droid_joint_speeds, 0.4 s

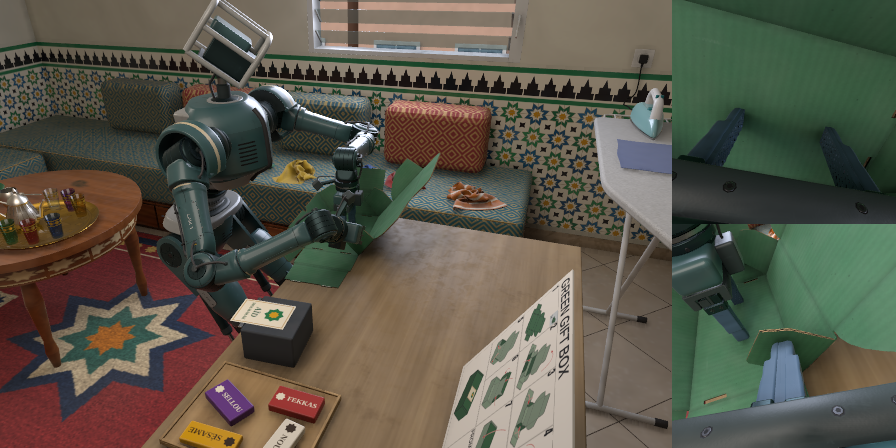R joints 33 36 -21 100 -84 82 -53, 469 -124 70, 5 85 -53, 100 -6 1, 0. L joints 74 17 -80 102 76 -98 88, 400 6 15, 1 0 -100, -9 100 0, 79. Torso joints 288. Base. Camera 892 -1221 725, -35 81 -47, 92 39 -2

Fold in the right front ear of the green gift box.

[-0.23, 0.16, 0.27, -0.01, 0.21, 0.08, -0.21, 1.00, 0.00, 0.00, 0.00, 0.00, 0.00, 0.00, 0.00, 0.27, 0.001, 0.000, 0.000, 0.000]
